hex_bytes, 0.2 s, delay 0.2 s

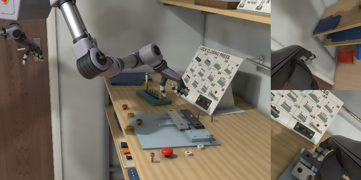R 168 473 1635, 1 100 5, 97 -2 22, 47, tips 15 16 124, 23 77 125, 5 78 125, -11 40 66, -27 38 60. L -562 415 2057, 0 100 0, -61 0 -79, 96, tips 15 12 123, 26 -105 124, 5 -106 125, -16 -106 122, -40 -102 103. Base. Camera 589, 0 27 96, 100 -1 0

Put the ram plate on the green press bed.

6F28009367E27C3833838800800800800800800800800800800800800800800800800800800800800800000800800800800800800800800800800800800800800800800800800
